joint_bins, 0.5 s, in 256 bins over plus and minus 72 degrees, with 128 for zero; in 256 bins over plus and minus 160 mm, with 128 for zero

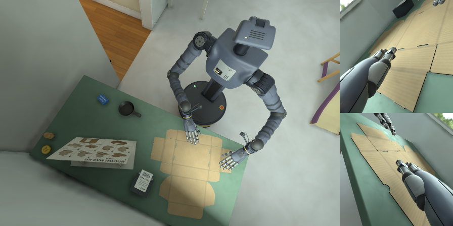R joints 34 13 -50 102 38 -61 -2, 493 90 794, 12 20 -97, 50 83 24, 29, tips 56 104 74, 26 143 97, 4 153 102, -17 142 101, -40 123 85. L joints -20 48 20 115 60 -50 -10, 460 408 794, 24 -6 -97, -94 23 -24, 29, tips 55 -104 74, 27 -143 96, 4 -153 102, -18 -145 97, -40 -123 85. Torso joints 616. Base. Camera 795 65 1981, -25 -15 -96, -65 75 5

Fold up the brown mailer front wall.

120 129 125 121 125 140 123 77 128 128 128 128 128 128 128 128 128 128 127 129 128 128 128 126 122 121 119 127 139 119 77 128 128 128 128 128 128 128 128 128 128 128 128 128 128 128 128 128 128 128
